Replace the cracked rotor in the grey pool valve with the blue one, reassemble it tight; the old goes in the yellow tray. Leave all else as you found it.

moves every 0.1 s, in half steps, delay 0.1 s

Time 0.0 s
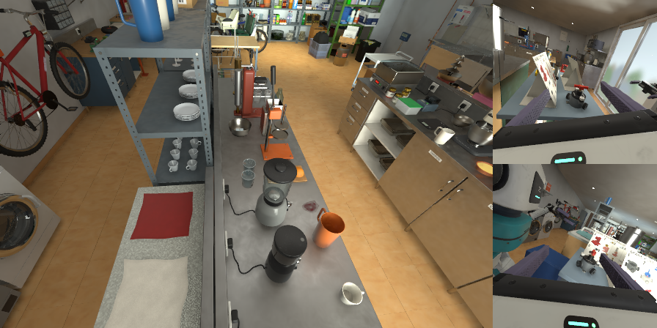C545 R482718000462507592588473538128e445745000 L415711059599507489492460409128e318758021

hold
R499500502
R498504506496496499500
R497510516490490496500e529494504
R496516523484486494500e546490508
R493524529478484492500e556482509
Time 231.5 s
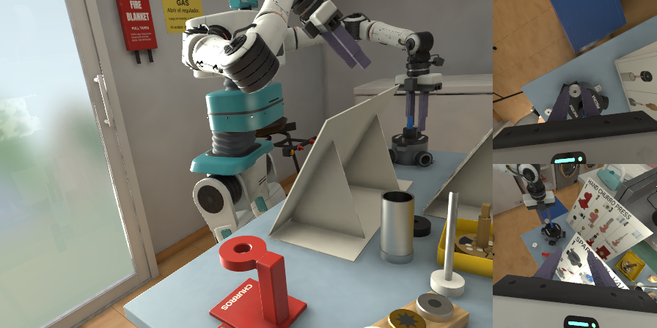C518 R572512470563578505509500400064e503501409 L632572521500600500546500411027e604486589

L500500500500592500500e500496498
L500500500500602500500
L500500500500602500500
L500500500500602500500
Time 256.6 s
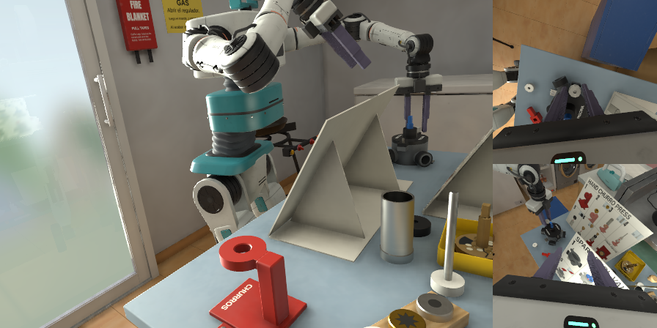C518 R572512470563578505509500400064e503501409 L632573521500600499598500480037e604485588

L500500500500466500500
hold
hold
hold
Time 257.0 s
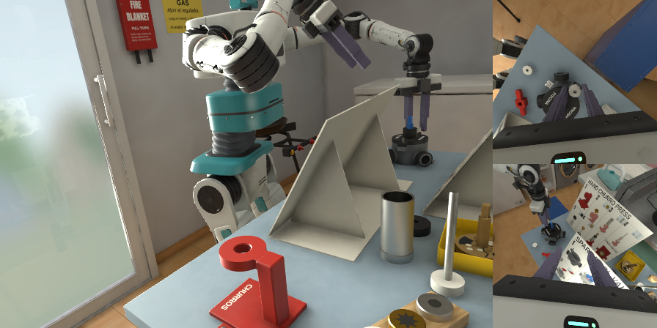C518 R572512470563578505509500400064e503501409 L632573521500600499600500510037e604485588

hold
hold
hold
hold
L500500500500522500500
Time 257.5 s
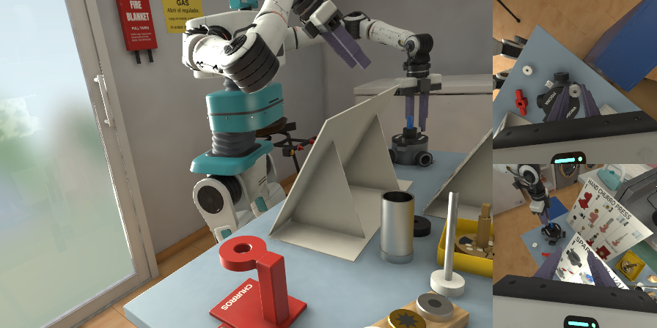C518 R572512470563578505509500400064e503501409 L632573521500600499600500509028e604485588

L500500500500548500500
L500500500502574500500
L500500500502594500500
L500500500500602500500
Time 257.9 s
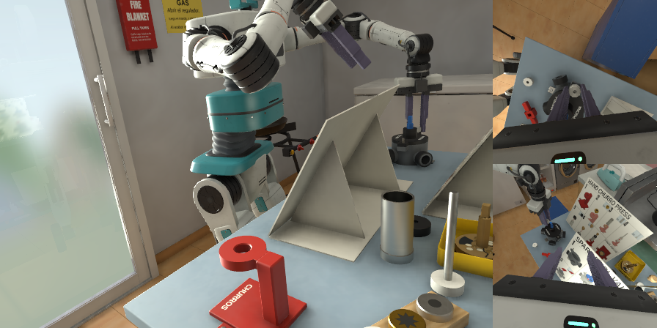C518 R572512470563578505509500400064e503501409 L632573521500600500597500475028e604485588

L500500500500604502500
L500500500500606500500
L500500500500606500500
L500500500500604500500
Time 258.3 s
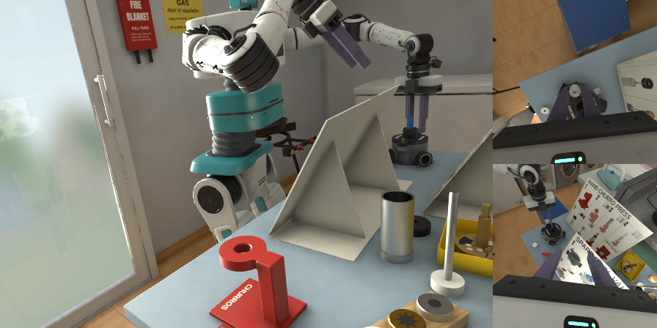C518 R572512470563578505509500400064e503501409 L632573521500600500550500413028e605487589

L500500500500604500500e500500500
L500500500500604500500
L500500500500604500500
L500500500500604500500
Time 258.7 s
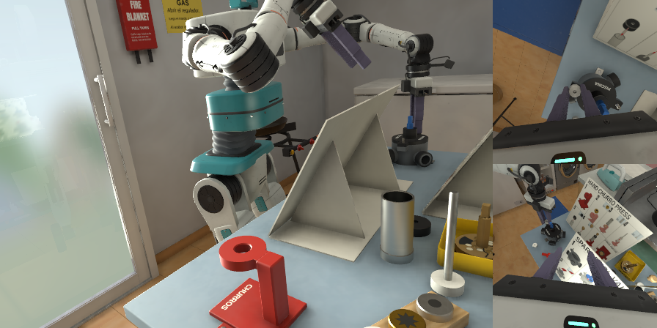C518 R572512470563578505509500400064e502501409 L632573521500600500472500404028e605488589

L500500500500604500500
L500500500500604500500
L500500500500602500500
L500500500500592500500
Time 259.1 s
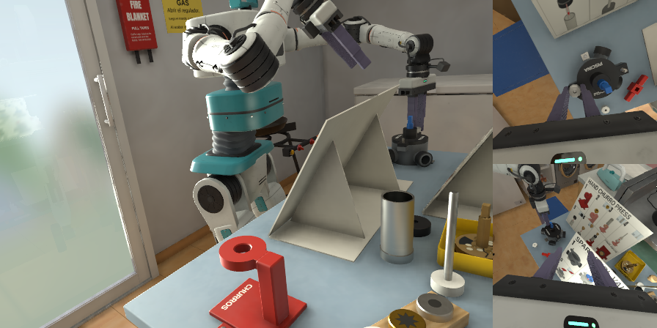C518 R572512470563578505509500400064e502501409 L632573521500600500412500453028e605489589

L500500500500574500500e500496498
L500500500500542500500
L500500500500514500500
hold
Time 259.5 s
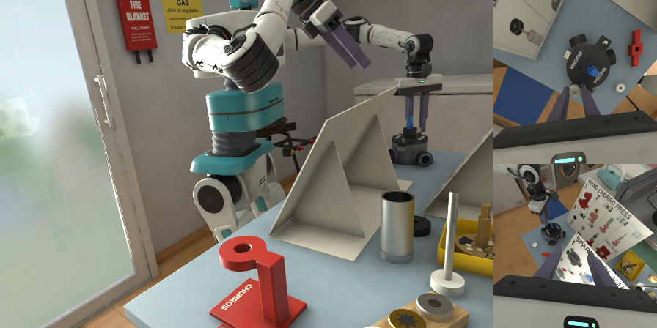C518 R572512470563578505509500400064e502501409 L632573521500600500400500505028e605489589

hold
L500500500500522500490
L500500500500544500500
L500500500500556500500
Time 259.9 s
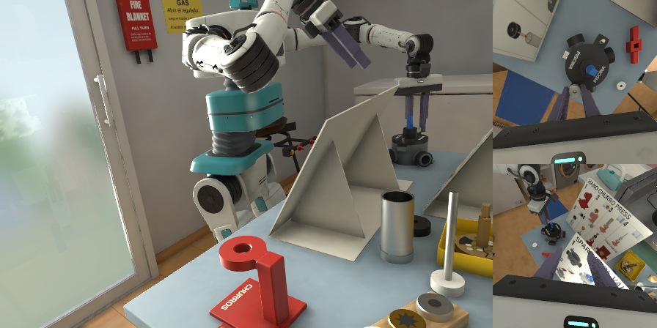C518 R572512470563578505509500400064e502501409 L632573521500600500401500513028e605489589

L500500500500566500500
L500500500500570500500
L500500500500570500500
L500500500500572500500
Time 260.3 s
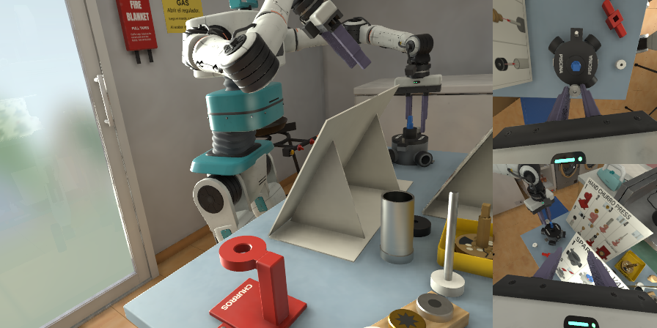C518 R572512470563578506509500400064e502501409 L632573521500600500418500557028e605490590

L500500500500482500500
hold
hold
L500500500500498500490
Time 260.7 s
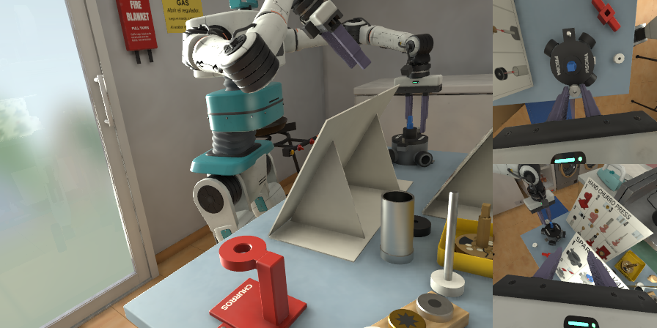C518 R572512470563578505509500400064e502501409 L632573521500600500421500562028e605490590

L500500500500500500490
L500500500500506500500
L500500500500526500500
L500500500500544500500
L500500500500548500500
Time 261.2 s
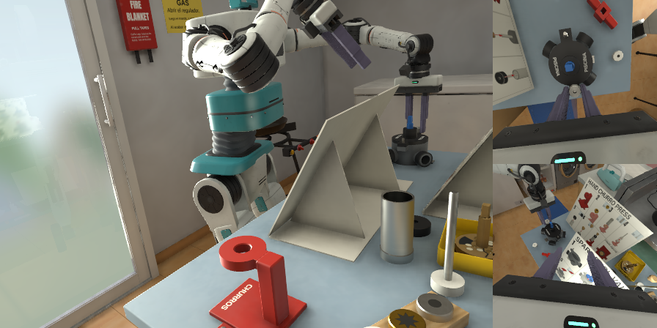C518 R572512470563578506509500400064e502501409 L632573521500600500428500570029e605490590

L500500500500540500500
L500500500500522500500
L500500500500508500500
hold
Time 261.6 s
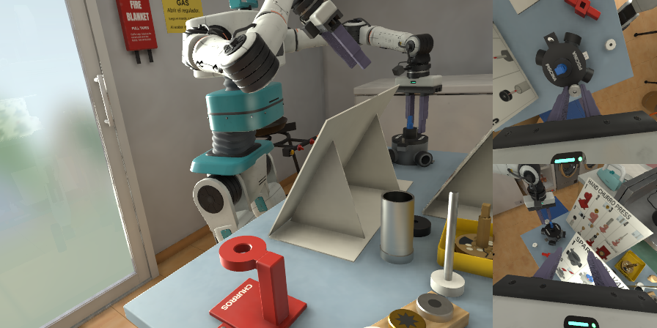C518 R572512470563578505509500400064e502501409 L632573521500600500446500584028e605491590

hold
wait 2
L500500500500522500500
L500500500500544500500
L500500500500546500500
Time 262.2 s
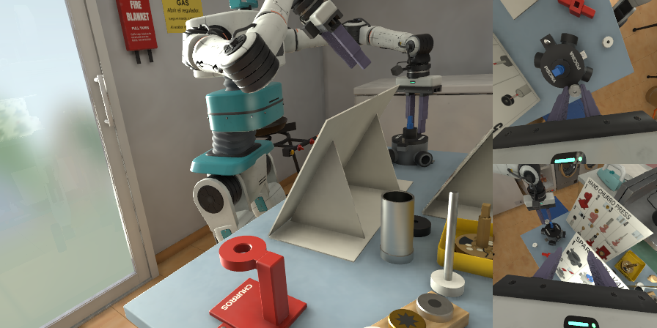C518 R572512470563578505509500400064e502501409 L632573521500600500456500590028e605491590

L500500500500538500500
L500500500500524500500
L500500500500512500500
hold
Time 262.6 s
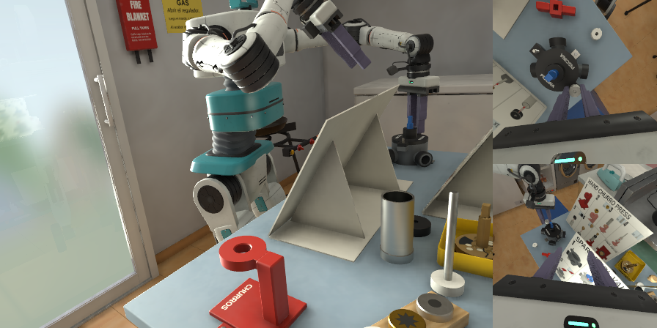C518 R572512470563578505509500400064e502501409 L632573521500600500476500597027e605491590

hold
L500500500500504500515
hold
hold
hold
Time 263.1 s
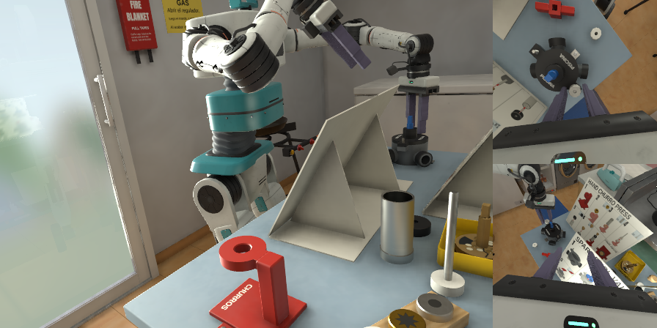C518 R572512470563578505509500400064e502501409 L632573521500600500477500597042e605491590

L500490500
L498470500
L492456503500494500500
L483454506500482500500e498470516
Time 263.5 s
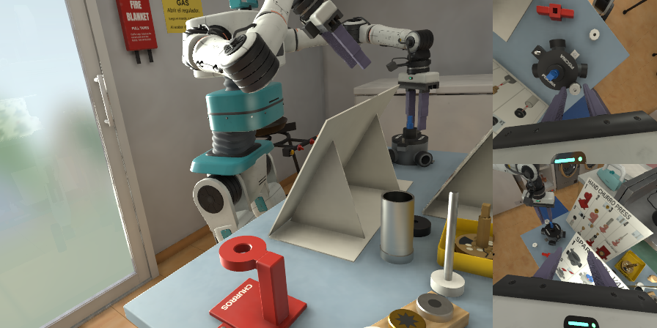C518 R572512470563578506509500400064e502501409 L632569521500600500478500597042e605490590

L467464510500472500500
L450480516500468500500
L438498520500468502500
L436512522500466502500
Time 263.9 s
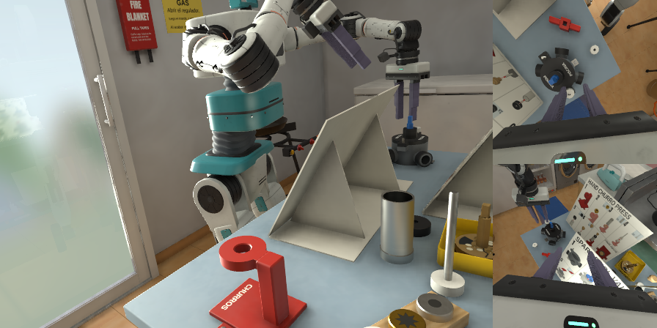C518 R572512470563578506509500400064e502501409 L623563524501600499458501591042e604485596

L438522520500466502500
L440530520500466502500
L444536519500466500500
L446540517500466500500
